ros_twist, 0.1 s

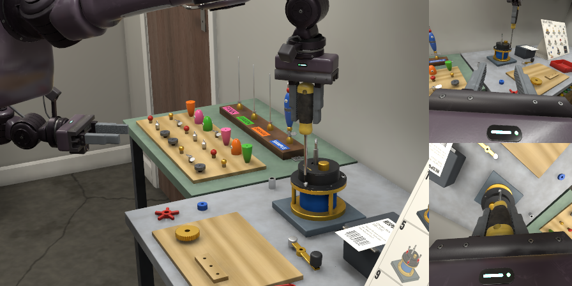R 447 -461 237, 0 0 -100, -28 96 0, 33. L 298 -77 159, 50 -87 1, -87 -50 0, 49. Base. Camera -629 -1207 693, 69 63 -36, 67 -75 -4

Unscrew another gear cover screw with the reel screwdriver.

right_twist: {linear: {x: 0.001, y: 0.004, z: -0.019}, angular: {x: 0.01, y: 0.02, z: -0.39}}
right_gripper: {position: 0.000}
left_twist: {linear: {x: 0.000, y: 0.000, z: 0.000}, angular: {x: 0.00, y: 0.00, z: 0.00}}
left_gripper: {position: 0.049}
cmd_vel: {linear: {x: 0.000, y: 0.000}, angular: {z: 0.00}}
